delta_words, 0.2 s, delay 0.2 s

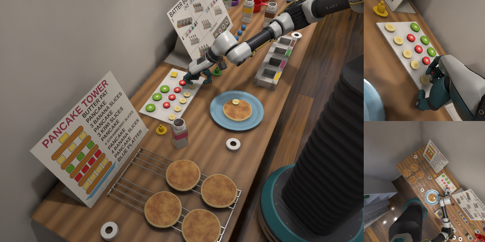R 32 858 898, 0 100 1, -100 0 0, 25, tips 17 19 107, 16 75 108, 6 44 74, -10 40 66, -21 39 59. Base. Camera 1760, -3 77 63, 100 4 0

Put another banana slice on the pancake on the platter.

R left 26 down 19 away 15 ccw 3 tipleft 1t500501500i500499500m500500500r500500499l501500500 B500500500
